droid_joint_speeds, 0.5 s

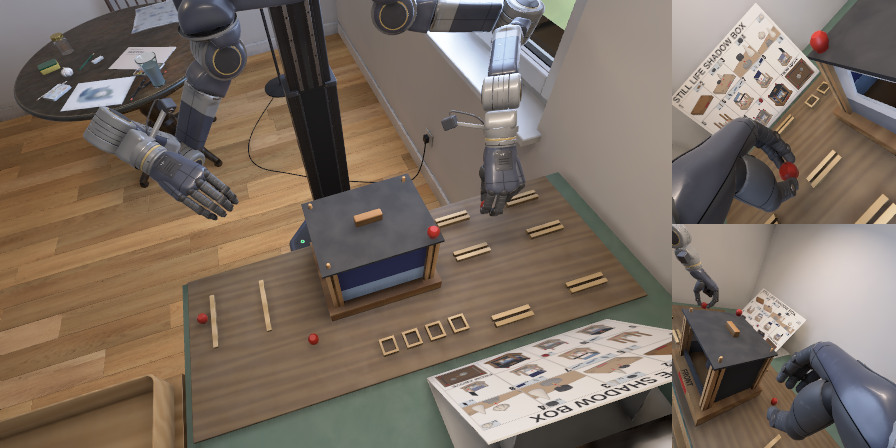R joints 73 44 -36 110 89 -98 -18, 409 -276 1157, 14 39 -91, 77 53 35, 32, tips 15 23 124, 21 70 126, 4 70 125, -13 71 122, -28 72 109. L joints 68 77 -92 102 64 -56 22, 516 264 1021, 0 0 -100, -96 26 0, 16, tips 15 -30 124, 24 -60 125, 6 -62 126, -10 -42 56, -22 -41 51. Torso joints 667. Base. Camera 953 -127 1708, -59 7 -80, 27 95 -12

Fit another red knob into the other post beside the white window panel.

[0.00, 0.00, 0.00, 0.00, 0.00, 0.00, 0.00, 0.67, 0.000, 0.000, 0.000, 0.000, 0.000, 0.000, 0.000, 0.000, 0.000, 0.000, 0.000, 0.000, 0.000, 0.000, 0.000, -0.26, 0.24, 0.24, 0.56, -0.08, -0.47, 0.77, 0.99, 0.000, 0.000, 0.000, 0.000, 0.000, 0.000, 0.000, 0.000, 0.000, 0.000, 0.000, 0.000, 0.000, 0.000, 0.000, 0.000, 0.000, 0.000, 0.000]
